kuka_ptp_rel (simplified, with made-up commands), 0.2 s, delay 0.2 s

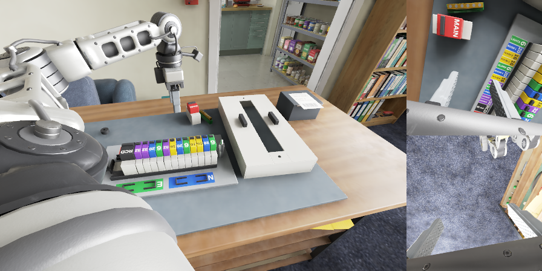R joints 10 121 17 112 -51 101 -152, 298 -358 300, 0 0 -100, 0 100 0, 110. L joints 58 89 -48 97 -89 100 -16, 359 499 123, 0 -1 -100, -41 -91 1, 55. Torso joints 379. Base. Head 49 40. Camera 96 64 411, 51 58 -64, 75 -66 0

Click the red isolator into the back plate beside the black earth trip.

R: PTP_REL {A1 0.08, A2 0.02, A3 0.02, A4 0.00, A5 0.05, A6 0.06, A7 0.02}
L: PTP_REL {A1 5.96, A2 -6.05, A3 -4.72, A4 -9.23, A5 -3.91, A6 0.24, A7 -2.47}
